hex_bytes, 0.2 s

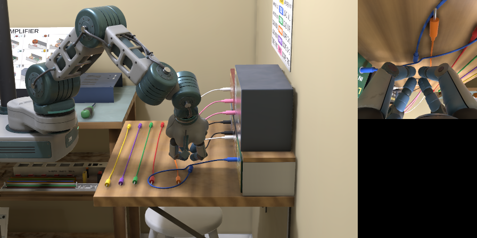R 19 546 1516, 4 80 60, -67 -42 61, 14, tips 0 -17 158, 16 0 158, 0 15 158, -15 0 158. Base. Camera 604, 0 29 96, 100 2 0

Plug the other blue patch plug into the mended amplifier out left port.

800800800800800800D2C800800800800800800800800800800800800800800800
